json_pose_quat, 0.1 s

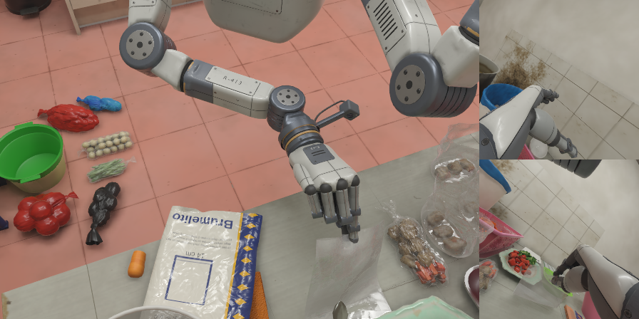R 426 300 892, 57 51 -64, 47 44 77, 0, tips 15 40 125, 18 52 126, 7 45 63, -10 43 56, -22 41 51. L 378 547 1317, 94 30 -17, 25 -93 -27, 96, tips 15 12 123, 21 -106 124, 4 -106 125, -13 -107 122, -28 -104 102. Camera 757 275 1459, -55 -24 -80, -40 92 0
{"right": {"position": [0.426, 0.300, 0.892], "rotation": [0.174, 0.365, 0.830, 0.385], "gripper": 0.000, "thumb": [0.015, 0.040, 0.125], "index": [0.018, 0.052, 0.126], "middle": [0.007, 0.045, 0.063], "ring": [-0.010, 0.043, 0.056], "little": [-0.022, 0.041, 0.051]}, "left": {"position": [0.378, 0.547, 1.317], "rotation": [0.185, -0.765, -0.013, -0.617], "gripper": 0.096, "thumb": [0.015, 0.012, 0.123], "index": [0.021, -0.106, 0.124], "middle": [0.004, -0.106, 0.125], "ring": [-0.013, -0.107, 0.122], "little": [-0.028, -0.104, 0.102]}}

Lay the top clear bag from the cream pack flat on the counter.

{"right": {"position": [0.410, 0.288, 0.865], "rotation": [0.174, 0.371, 0.828, 0.382], "thumb": [0.016, 0.055, 0.120], "index": [0.019, 0.037, 0.120], "middle": [0.007, 0.044, 0.063], "little": [-0.021, 0.041, 0.052]}}
